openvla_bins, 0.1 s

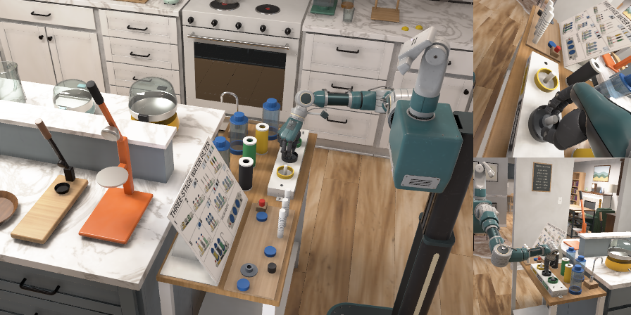R 212 -18 2117, -2 80 60, -58 48 -66, 22, tips 15 26 125, 24 63 126, 6 63 126, -10 43 56, -22 42 51. Base. Camera 2185, 2 -80 -60

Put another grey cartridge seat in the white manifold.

128 121 123 128 128 128 100 128 126 128 128 131 128 128 132 128 128 127 130 128 127 129 128 128 128
